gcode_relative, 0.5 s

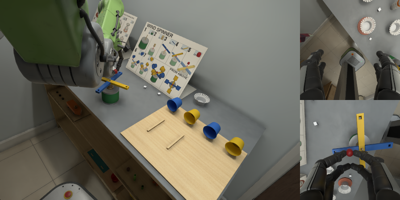R 498 113 149, 0 0 -100, -99 -10 0, 13, tips 18 -14 146, 18 14 146, -18 7 143, -18 -5 143. L 374 395 233, 0 0 -100, 64 -77 0, 126, tips 18 74 147, 18 -74 147, -18 -74 147, -18 74 147. Base. Camera -10 -399 568, 67 38 -63, 57 -81 12

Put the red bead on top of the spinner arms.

T1 G91 G1 X-11.1 Y-1.8 Z2.7 A0.1 B-0.1 C-18.9 S0.0
